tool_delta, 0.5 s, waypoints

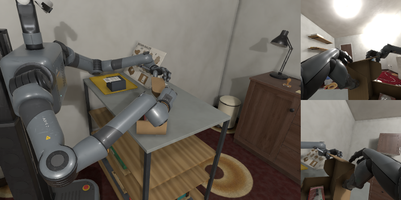R 82 422 836, 0 60 80, 52 -68 52, 42, tips 16 7 124, 27 87 125, 6 44 70, -13 40 63. L 80 425 1046, 7 52 -85, -63 68 37, 60, tips 16 -10 124, 27 -86 124, 6 -86 125, -13 -41 63. Base. Camera 1447, 2 46 89, 100 -5 0

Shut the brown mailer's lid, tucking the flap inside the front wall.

R517487512472496504481t501505500i500494501m500500500r500501499 L521527509521490515479t501494500i499507500m500504500r500500499 B500500500
